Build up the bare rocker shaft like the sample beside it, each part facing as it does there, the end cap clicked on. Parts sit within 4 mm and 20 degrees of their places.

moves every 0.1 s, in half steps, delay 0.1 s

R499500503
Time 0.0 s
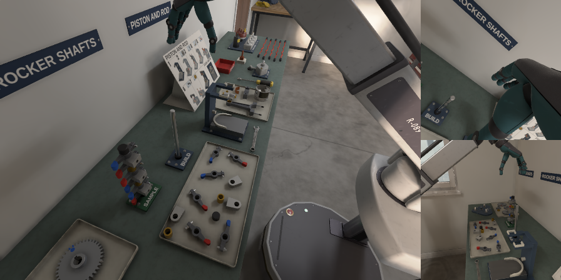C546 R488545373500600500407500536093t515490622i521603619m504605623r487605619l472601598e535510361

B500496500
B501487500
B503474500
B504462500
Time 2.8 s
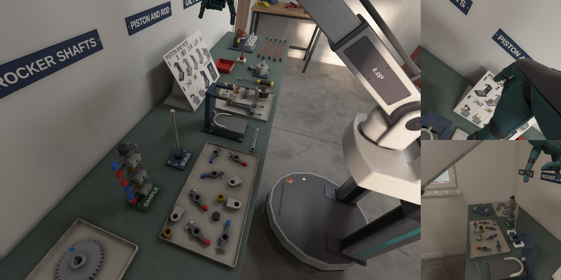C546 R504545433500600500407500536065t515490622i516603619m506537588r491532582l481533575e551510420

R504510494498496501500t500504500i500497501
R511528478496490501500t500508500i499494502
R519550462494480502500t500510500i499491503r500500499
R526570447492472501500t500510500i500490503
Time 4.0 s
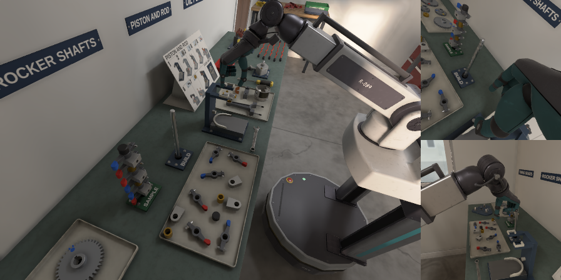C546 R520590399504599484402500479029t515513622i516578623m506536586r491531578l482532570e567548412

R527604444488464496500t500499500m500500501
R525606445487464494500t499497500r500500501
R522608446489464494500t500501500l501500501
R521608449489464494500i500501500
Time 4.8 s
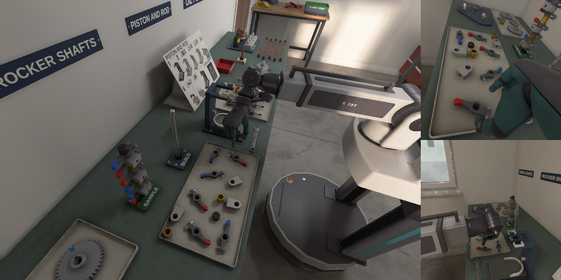C546 R531636375523594475426500433027t515516622i515579623m506536587r491531578l482532570e563589405

R500536489
R499514498
hold
hold
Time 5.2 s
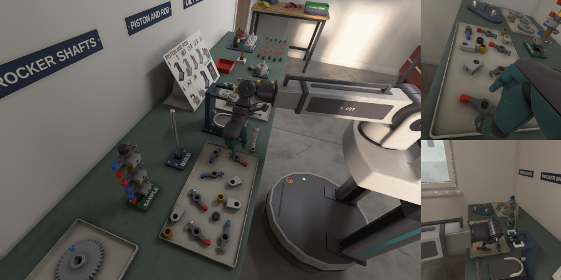C546 R531643373525593475430500429027t515516622i515579623m506536587r491531578l482532570e560597403

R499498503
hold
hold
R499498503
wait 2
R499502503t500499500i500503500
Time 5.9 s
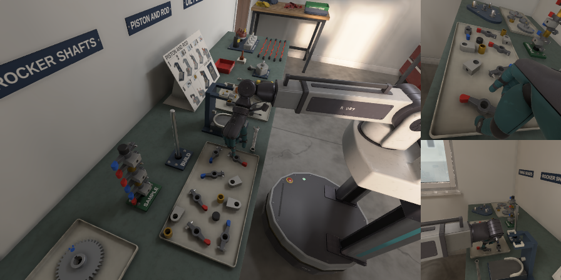C546 R531643373525594475430500429027t515516622i515579623m506536587r491531578l482532570e560597403

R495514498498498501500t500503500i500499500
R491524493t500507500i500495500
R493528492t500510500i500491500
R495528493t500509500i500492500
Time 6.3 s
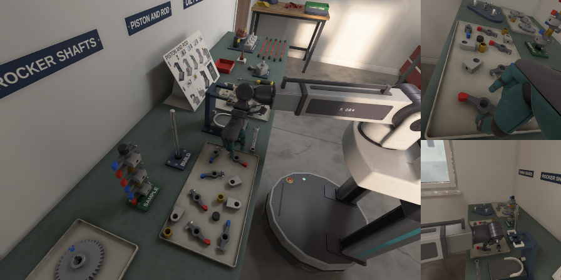C546 R530646372525593475430500428022t515520622i515577623m506536587r491531578l482532570e559599403

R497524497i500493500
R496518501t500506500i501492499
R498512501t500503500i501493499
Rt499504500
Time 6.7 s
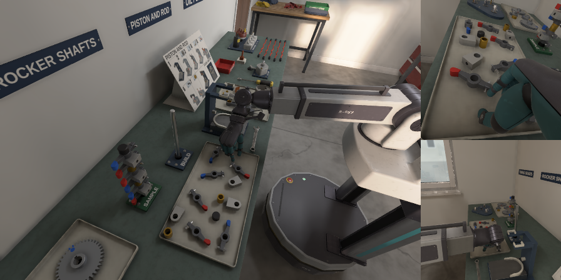C546 R529651371525593475430500428008t515528622i516566623m506536587r491531578l482532570e558604402

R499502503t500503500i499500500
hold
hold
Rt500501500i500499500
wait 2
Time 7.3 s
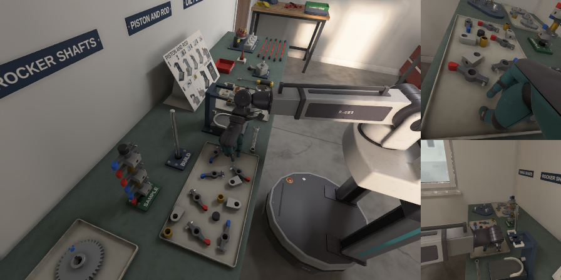C546 R529652371525593475430500428004t515532622i515565623m506536587r491531578l482532570e558605402

R501498502i500501500
Rt500496500i500505501
R499498503t500489500i500511501
R499498503t500485500i500513500
R501494502t500488500i500510500
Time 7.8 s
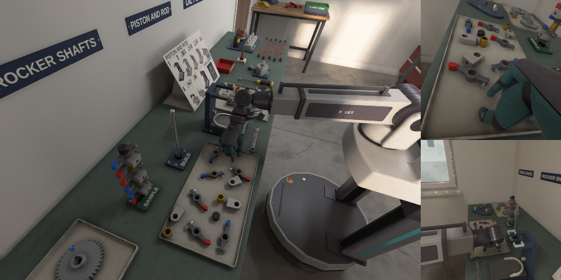C546 R529652371525593475430500428010t515528622i515570623m506536587r491531578l482532570e558604402

R501490502
R501478504
R505468507
R510464513
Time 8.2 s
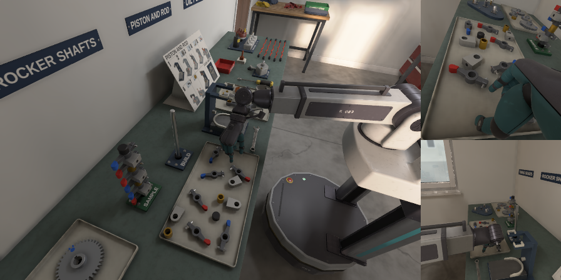C546 R530649371525593475430500428026t515516622i515579623m506536587r491531578l482532570e559602402

R513466516
R508480510
hold
R499500503
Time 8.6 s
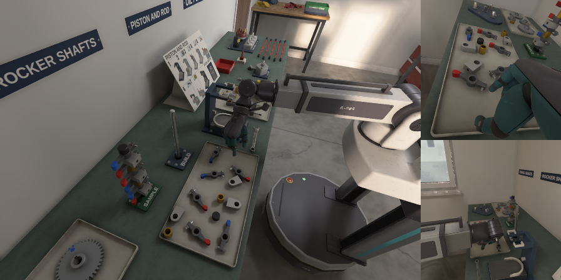C546 R532642373525594475430500429027t515516622i515579623m506536587r491531578l482532570e561597404

hold
R499498498
R502492478500508500500
R506488457500518500500
R510486438500524500500
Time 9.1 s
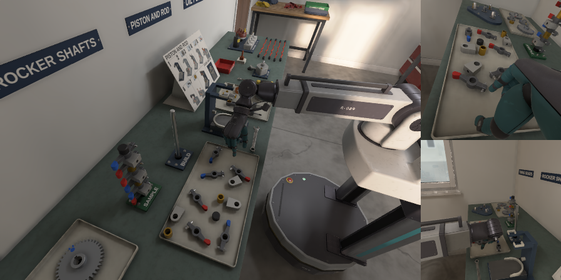C546 R532642371525593474428500430027t515516622i515579623m506536587r491531578l482532570e562596402

R509488432500526500500
R505504448500520500500
R500518472498510501500
R496516491
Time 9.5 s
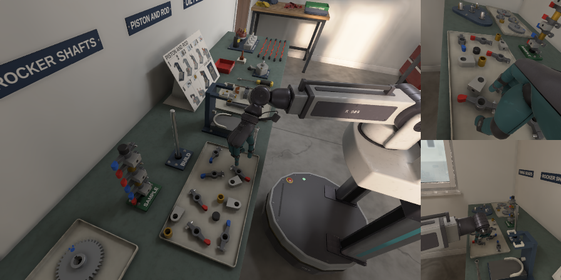C546 R534640358520594471418500443027t515516622i515579623m506536587r491531578l482532570e569595390

hold
hold
hold
R495514498t500506500i500502500
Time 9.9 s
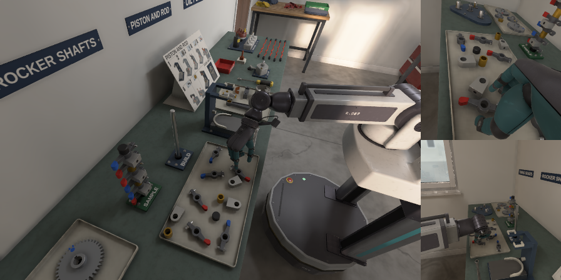C546 R533642356519593470417500445027t515516622i515579623m506536587r491531578l482532570e570597388

R489528494t500509500i500499500
R488532492t500512500i500495500
R491528493t500511500i500493500
R492524497t500505500i500494500
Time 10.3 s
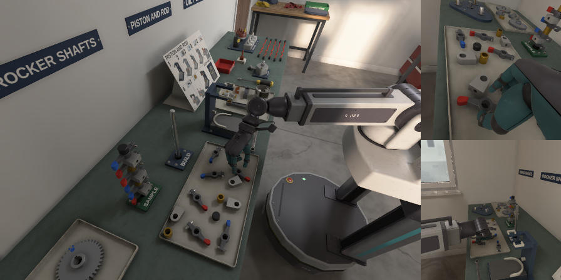C546 R531648354520593470417500444015t515526622i516577623m506536587r491531578l482532570e568601387

R496518500t500503500i500494500
R498512501t500499499i500492499
R499506503t500500499
R499502503t500505498i500493499m500500499r500500499l501500500
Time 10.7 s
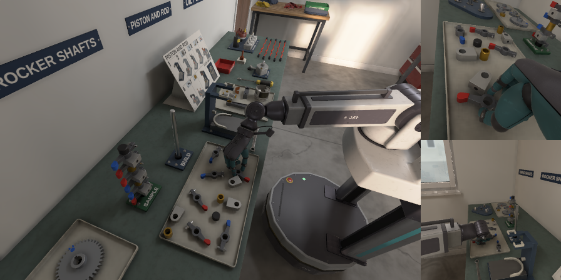C546 R530652354519593470417500444009t515529622i515569623m506536587r491531578l482532570e567604387

Rt501512497i501491499m500498496r500499496l501499497
Rt501515496i501488498m500498496l502499496
Rm500498496r500499496
Rt501513496m500498496r500499496l502500496
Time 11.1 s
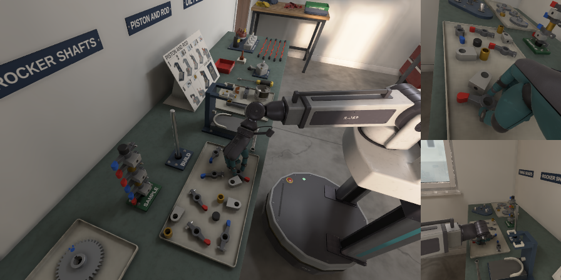C546 R530652354519593470417499444006t515530622i515568623m506534583r492530575l483531567e567604387

Rt501512496i502488498m500498496r500499496l501499496
Rm500499496r500499496l501499496
Rm500499496r500499496l501499496
R501502502m501499496r500499496
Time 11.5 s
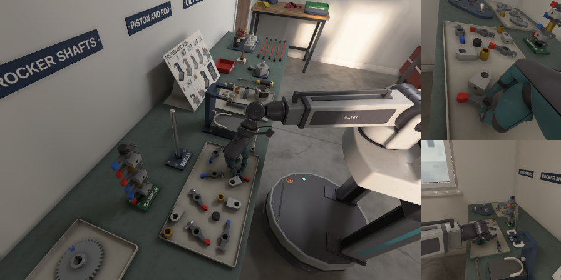C546 R530652354519593470417499444005t515530622i515568623m506533578r492529571l483530562e567604387

Rm501499496r500499496l501500498
Rm500499496r500499496l500501498
hold
Rm500500497r500500497l500501499
hold
R497492503
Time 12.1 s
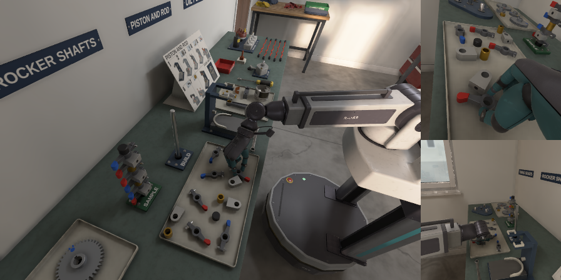C546 R531652354519593470417499444004t515530622i515568623m507531572r492528566l483531558e567604387

R495476504500502500500m500501498r500501497
R487454505500508500500
R476432510499516498500
R465416514499524498500
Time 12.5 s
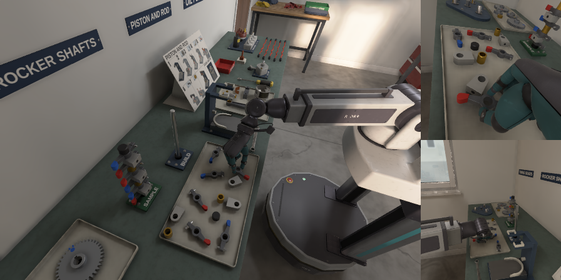C546 R529646354518594470415499447005t515530622i515568623m507532570r492529565l483531557e567600387

R455406518500532500500
R447400519500536500500
R444402520500536500500
R438406523498538501500
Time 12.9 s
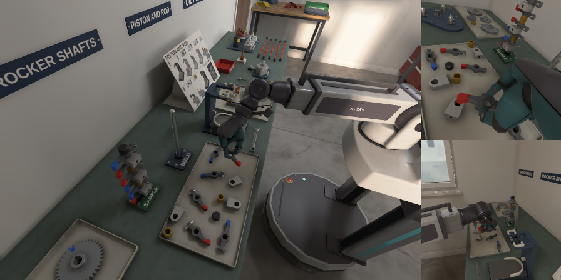C546 R520626357512593466406500467005t515530622i515568623m507533570r492529565l483531557e564584386

R435408521499540503500
R431412521501540502500
R427416522500542500500
R424422526500542500500
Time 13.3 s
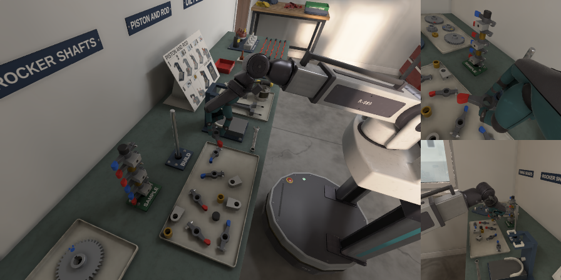C546 R505606361501593464400500496005t515530622i515568623m507533570r492529565l483531557e556567384

R420426527501542502500
R418436526501542502500
R415446525500542500500
R423464524500536500500
